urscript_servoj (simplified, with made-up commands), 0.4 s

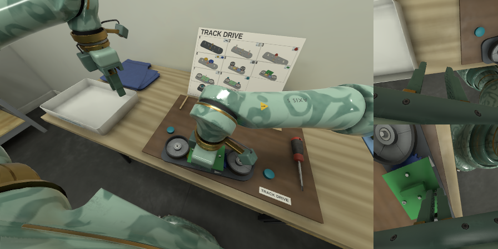R joints 105 6 -93 116 -122 105 -12, 337 35 66, 1 0 -100, -100 2 -1, 7. L joints 130 74 -98 119 153 -130 70, 408 351 191, 0 0 -100, -39 -92 0, 35. Torso joints 248. Base. Camera 176 28 426, 59 23 -78, 36 -93 0
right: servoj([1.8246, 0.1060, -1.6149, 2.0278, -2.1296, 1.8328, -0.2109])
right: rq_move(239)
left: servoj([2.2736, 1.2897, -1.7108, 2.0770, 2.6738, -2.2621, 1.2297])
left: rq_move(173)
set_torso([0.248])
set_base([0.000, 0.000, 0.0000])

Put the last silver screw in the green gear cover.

right: servoj([1.6963, 0.1085, -1.5142, 2.0299, -2.3000, 2.0168, 0.6873])
right: rq_move(255)
left: servoj([2.2782, 1.2886, -1.7106, 2.0753, 2.6797, -2.2669, 1.2329])
set_torso([0.246])
set_base([0.000, 0.000, -0.0002])
